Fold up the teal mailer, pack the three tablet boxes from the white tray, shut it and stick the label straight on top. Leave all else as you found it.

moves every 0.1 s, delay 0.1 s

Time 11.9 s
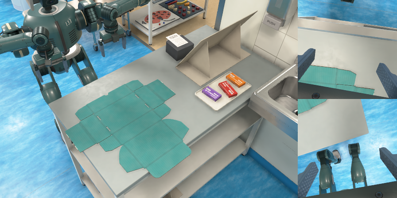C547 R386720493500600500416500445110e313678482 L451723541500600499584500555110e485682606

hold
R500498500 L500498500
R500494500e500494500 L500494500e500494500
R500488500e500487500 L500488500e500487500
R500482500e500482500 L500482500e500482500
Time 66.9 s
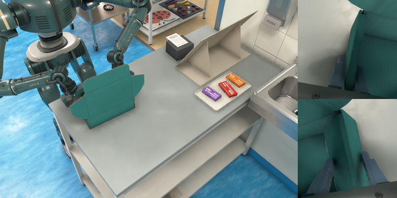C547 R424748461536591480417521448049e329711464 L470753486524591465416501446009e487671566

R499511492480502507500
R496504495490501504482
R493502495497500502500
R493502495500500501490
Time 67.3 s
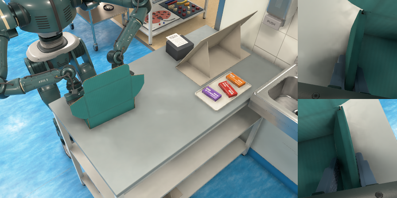C547 R423752458528586457415501447028e334712465 L470753486524591465415501447009e487671566

R492502494500500502490
R491502493500500502490
R492503494499501503490
R495504495499501503490
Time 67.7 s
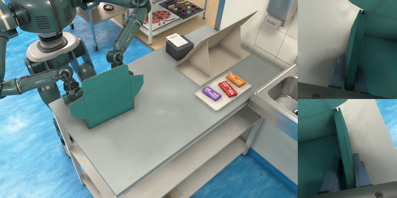C547 R421751457529586458416503447018e331712465 L469753486523590464415501447009e486671566

R496504496499501503491
R496504496499501503492
R497504497499500503493
R498504497500500502495
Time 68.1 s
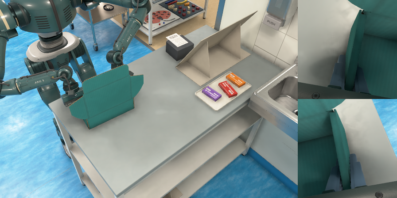C547 R421751457528586458415502447010e331711465 L469753486523591465415501447009e486671566

R498504497500501502495
R498504497500501501495
hold
R498504498500501501508
R499506497500500502500
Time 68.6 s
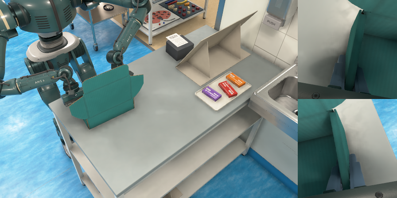C547 R421751457528586457416501446009e331711464 L469753486523591465416501446009e486671566

R501509496499499504500e505498499
R501512496498500505508e506499500
R499516496498500505500e505502502
R498518497498500504508
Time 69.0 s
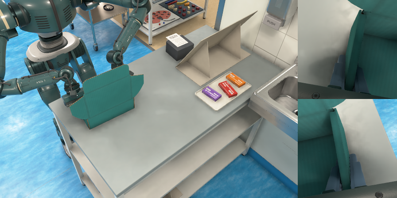C547 R421753456526586456416498446011e333711464 L469753486524591465416501446009e486671566

R498521497
R498521497499501503508
R498521497499501503510
hold
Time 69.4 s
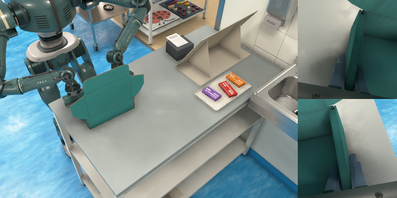C547 R421754457525587457417496445016e334711464 L469753486524591465416501446009e486671566

hold
hold
hold
R500519496497501500497
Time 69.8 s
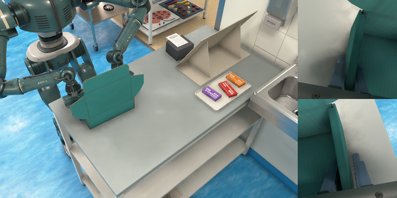C547 R421754457523588458417495445021e334711464 L469753486524591465416501446009e486671566

R500519496497501500496
R500519496497501500497
hold
hold
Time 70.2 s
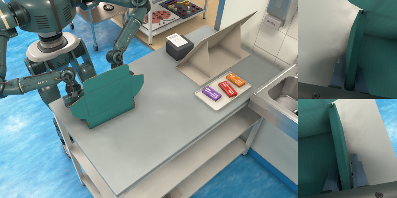C547 R421754457523588458417495445015e334711464 L469753487524591465416501446009e486671566

hold
R500514496498501498500
R500504497499501495500
R500500497499501495500
R500500497
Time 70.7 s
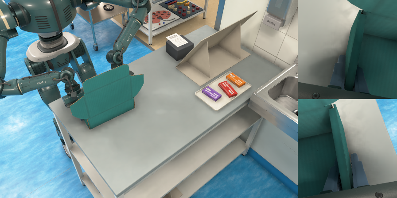C547 R421754457526587459417499445015e333711464 L469753486524591465416501446009e486671566

hold
hold
R499501499500500499513
R496494503
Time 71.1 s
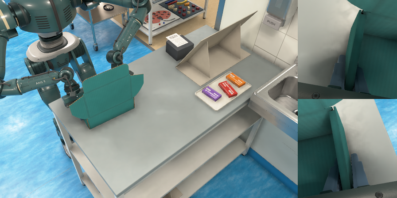C547 R421753456527586458416500446016e332711464 L469753486524590464416501446009e486671566

R493484509500500500524
R492472512501500501500
R491464511503500502516e502486492
R489459509507500504500e505480490
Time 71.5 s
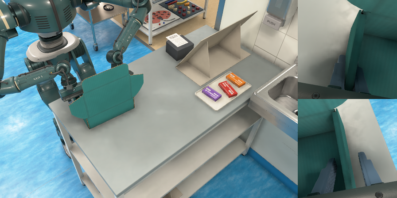C547 R418744460527587459416500446044e331710463 L469752486524590464415501447009e487671566

R488462505510500507504
R487476498510500507500
R486492490509499506500
R481499482509498506500
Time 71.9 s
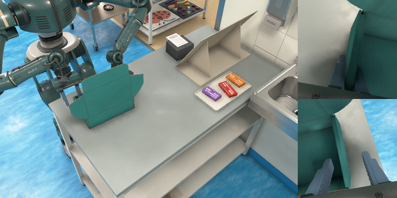C547 R412731460518594472416500445052e331702459 L469752486524590464415501447009e487671566

R476499477508497506504
R469499470507496506500
R464499464507495506500
R460499457507495506500
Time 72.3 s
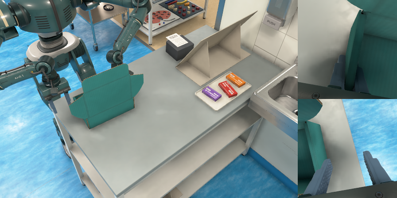C547 R398731448511598485420500440056e320698458 L469752486524590464415501447009e487671566

R456499450506494505504
R452499443506493505500 L501496500
R449499438506492505500 L501490500
R449499435505492505500 L500486499
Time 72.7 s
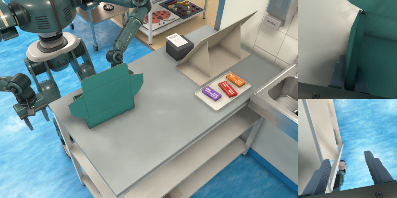C547 R378730424504600495427500432060e308692458 L470751486525590464415502447009e487670567

R448500432504492504500 L500486500
R461500448502494503500 L500490500
R485500479500497502503
R500500499
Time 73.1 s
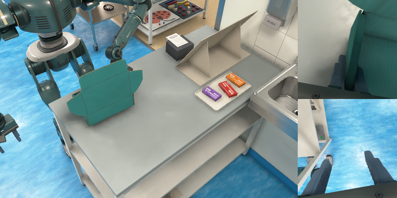C547 R362730403501600501433501426062e309688457 L470747486525590464415502447009e487667567

L500500500
hold
hold
R501500500
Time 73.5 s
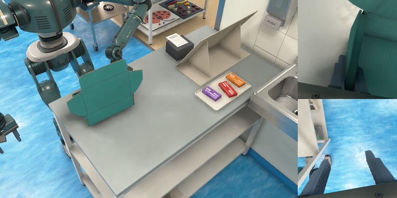C547 R362730404500600500433500426063e309688457 L470747486525590464415502447009e487667567

hold
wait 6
R500499500
B499498502
B498494505
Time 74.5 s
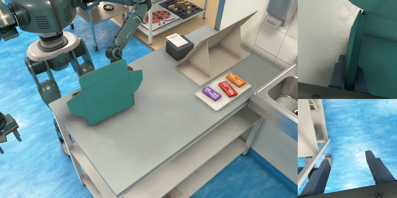C547 R362730404500600500433500426063e309688457 L470747486525590464415502447009e487668568

B497491509
B496489511
B495486514
B495483516
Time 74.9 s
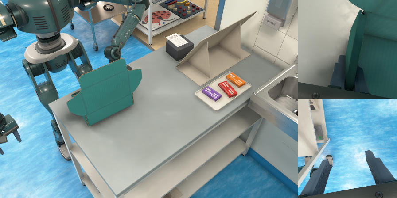C547 R363730402500600500435500424063e309688453 L468747488526590464417502445009e482668570

B494480519
B493479520
B493476523
B492473525
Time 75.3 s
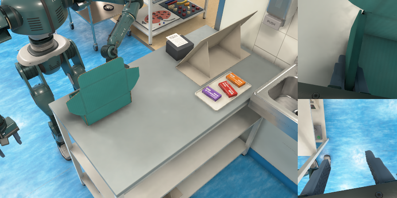C547 R364730400500600500439500421063e308688448 L465747490528590466420502441009e476668573

B491472527
B491470529
B490468531
B490466532
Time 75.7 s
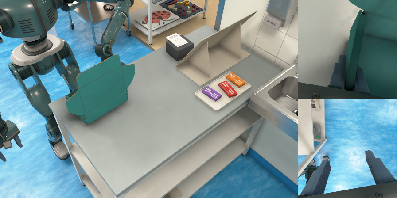C547 R367730395500600500446500416063e306688437 L459747495531590468425502433009e460668578

B489465534
B489464535
B489462537
B489461537
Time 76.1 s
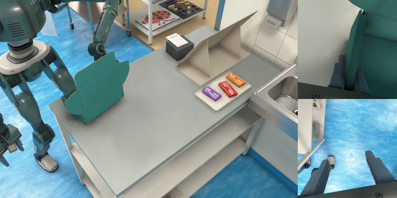C547 R371730390500600500456500410063e306688425 L452747499534590472433502426009e444668582

R500501500 B488461538
B488461538
B488460538
B488460538
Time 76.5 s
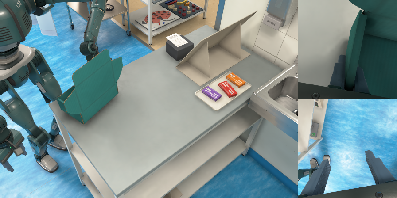C547 R375730386500600500465500406063e307688415 L444747502537590475441502419009e430668584

B488460538
B489461537
B489461537
B489462537
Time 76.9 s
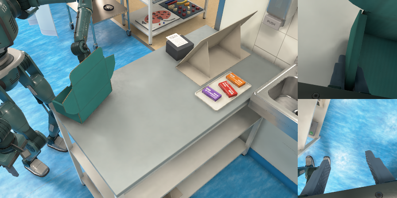C547 R381730381500600500477500403063e309688400 L434747505539590480452502412009e408668584

B489463536
B489464534
B489466533
B490467532
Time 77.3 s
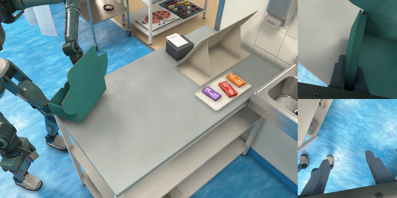C547 R386730377500600500488500401063e313688389 L426747506541590485461502408009e391668583

B491469529
B491471528
B492473526
B492475524
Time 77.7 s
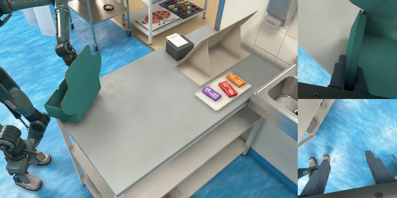C547 R391730375500600500497500400063e317688380 L419747507543590489470502405009e378668580

B493478521
B494480519
B495483517
B495485515
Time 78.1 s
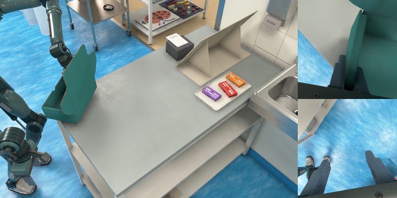C547 R395730373500600500503500400063e320688374 L414747507543590491476502403009e369668577

B496488512
B497491508
B498494506
B499497503
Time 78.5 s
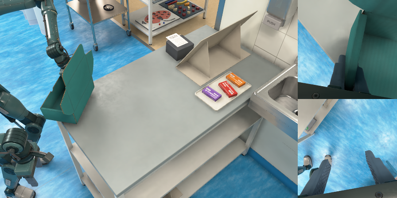C547 R396730373500600500507500400063e322688371 L412747507543590493479502402009e365668576

B499499501
B500498501
B501496503
B502493505
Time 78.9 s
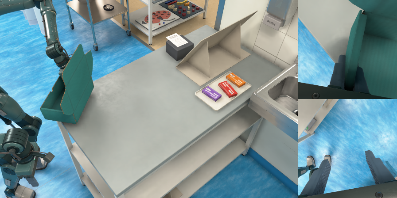C547 R397730373500600500507500400063e322688371 L411747507544590493480502402009e364668575

B502491506
B503489508
B504487510
B504485511
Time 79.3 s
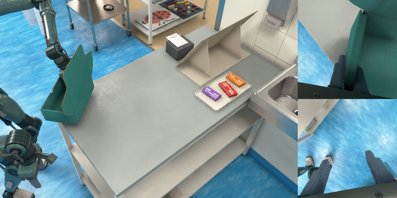C547 R400730371500600500509500400063e326688367 L412747506544590494482502402009e363668573

B504483512
B505481513
B506479515
B507478517
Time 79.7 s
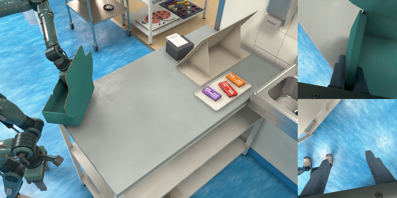C547 R406730368500600500513500401063e333688361 L412747503544590495486502401009e361668568

B507476518
B507474519
B508472520
B508471521
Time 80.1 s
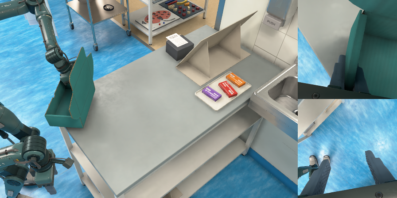C547 R415730365500600500519500402063e342688353 L414747500544590498491502400009e359668562

B509469523
B509468524
B510466525
B510465525
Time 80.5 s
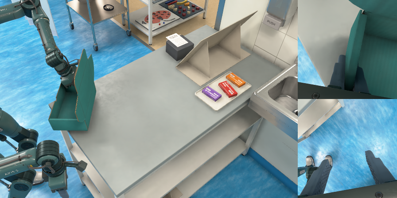C547 R426730361500600500526500403063e355688344 L416747495544590501498502400009e356668553

B510464526
B511464527
L500500500499500500500 B511463527
B511462528
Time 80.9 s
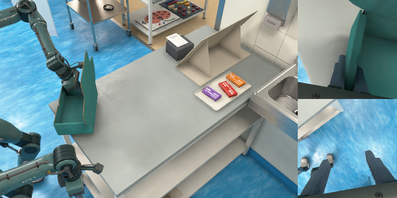C547 R440730357500600500533500406063e370688335 L418747491544590505506502400009e355668543

B511461529
B511461528
B512460528
B512460530
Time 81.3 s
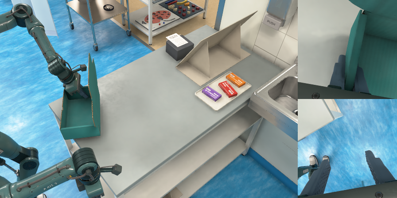C547 R452730355500600500540500408063e383688328 L421747486543590507514501401009e353668536

B512460530
B511460529
B511461528
B512460529
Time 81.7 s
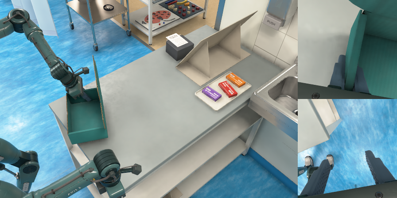C547 R470730354500600500549500413063e405688319 L425747481542590512524501403009e353668522

B512461529
B511461529
B511462528
B511463527
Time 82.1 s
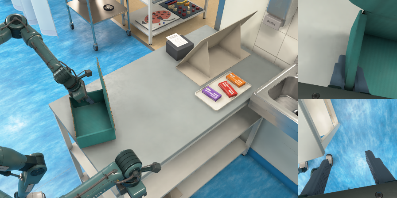C547 R485730354500600500557500418063e423688314 L429747477541590515532501405009e354668511

B511464526
B510464526
B510466525
B509467525
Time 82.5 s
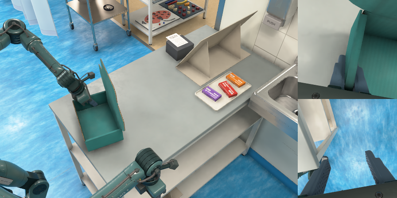C547 R497730355500600500562500422063e436688311 L433747474540590518539501408009e355668504

B509468524
B509469522
B509471521
B508472520
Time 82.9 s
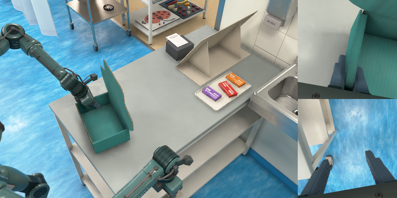C547 R510730357500600500569500427063e455688308 L437747470538590521546501411009e357668493

B507474519
B506476518
B506478516
B506480514
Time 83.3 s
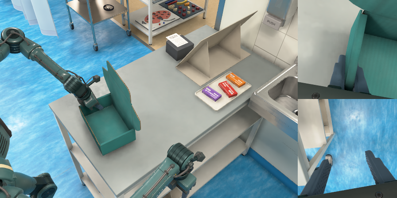C547 R520730360500600500573500431063e467688308 L440747468537590524551502414009e359668487

B505482513
B504484512
B504486511
B504488509
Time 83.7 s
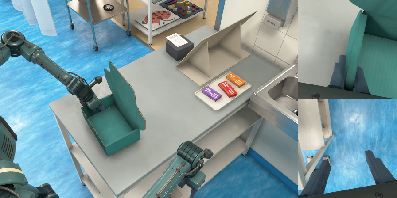C547 R525730361500600500575500434063e473688307 L442747467536590525554502416009e360668484

B503490507
B502492505
B501494504
B501497503
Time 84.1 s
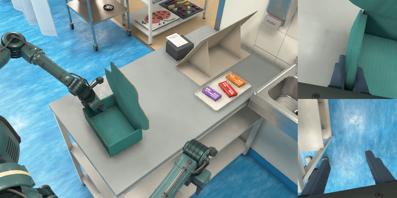C547 R530730362500600500577500436063e479688307 L443747466536590526556502417009e361668481

hold
B499498501
B499496503
B498493505
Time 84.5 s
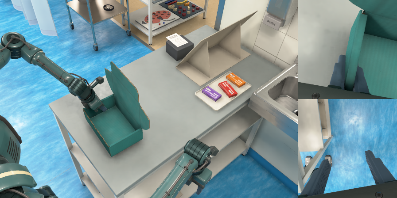C547 R530730363500600500577500436063e480688307 L443747466535590526557501418009e361668480

B498491507
B497488509
B497486511
B496483513
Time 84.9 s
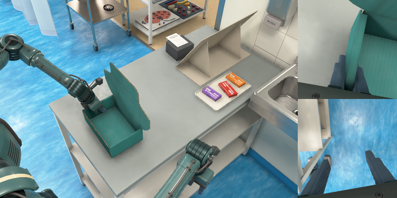C547 R532730363500600500578500438063e483688306 L443747464535590527558501419009e360668475

B495481515
B495479517
B494477519
B494475521
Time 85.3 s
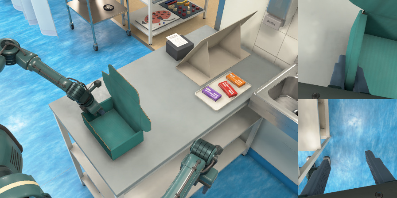C547 R535730363500600500581500442063e490688304 L441747460534590528562501422009e358668467

B494473522
B493471523
B492469524
B492467526
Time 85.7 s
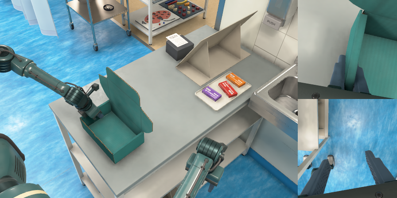C547 R540730364500600500585500447063e499688302 L440747455532590531568501426009e356668455

B493466527
B492465528
B492464529
B491463530
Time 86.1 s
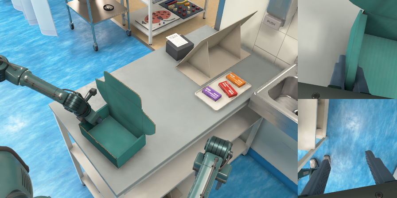C547 R546730366500600500589500454063e508688301 L439747448529590533573501431009e356668444

B491461531
B491461531
B491460531
B491460532
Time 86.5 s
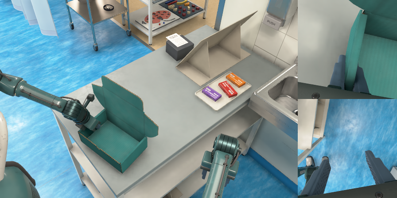C547 R553730368500600500593500463063e524688300 L438747439526590536579502439009e356668425

B491460533
B491461532
B491460531
B491460531
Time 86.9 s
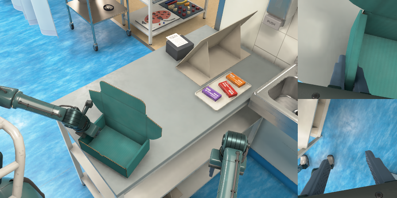C547 R560730372500600500596500473063e538688301 L438747431522590538585501448009e358668408

B491461531
B491462531
B492463530
B492463529
